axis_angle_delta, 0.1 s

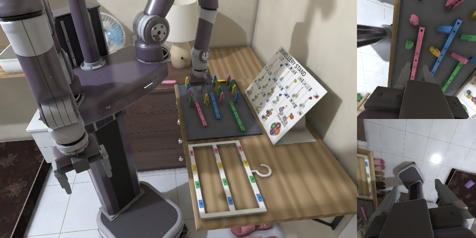R 280 -270 271, 1 0 -100, -34 -94 0, 94. L 114 408 101, 0 0 -100, 62 78 0, 32. Base. Camera 743 -407 802, -53 56 -63, 74 67 -3

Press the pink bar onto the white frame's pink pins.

right position: 0.0 0.0 0.0
left position: -0.1 0.0 -1.8; rotation: -0.04 0.04 1.00 0.5
base: 0.0 0.0 0.0
